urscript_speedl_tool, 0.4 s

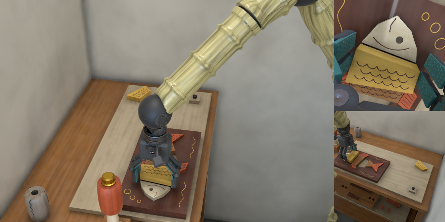R -28 831 833, -1 100 0, -98 -1 18, 98. Base. Camera 906, 0 58 81, 100 0 0

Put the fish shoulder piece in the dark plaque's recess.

speedl(in_tool([0.001, 0.000, 0.013, 0.00, 0.00, 0.00]), a=5)
rq_move(52)
set_base([0.000, 0.000, 0.000])
